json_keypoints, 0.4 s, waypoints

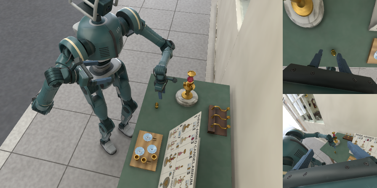R 369 -258 566, 17 91 -37, 98 -21 -6, 110. L 421 127 119, 10 2 -99, 34 -94 1, 46. Base. Camera 1006 -660 1254, -46 47 -76, 73 69 -2
{"right": {"points": [348.4, -368.0, 609.6, 305.6, -244.6, 569.8, 432.4, -271.9, 561.4]}, "left": {"points": [408.8, 124.4, 238.7, 432.2, 95.6, 119.8, 409.8, 158.1, 118.9]}, "base": [0.0, 0.0, 0.000]}

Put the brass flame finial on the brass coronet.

{"right": {"points": [348.3, -368.1, 609.6, 305.4, -244.7, 570.0, 432.3, -271.9, 561.5]}, "left": {"points": [407.3, 92.8, 188.1, 420.7, 62.3, 68.1, 392.6, 122.4, 68.0]}, "base": [-0.1, -0.2, 0.000]}
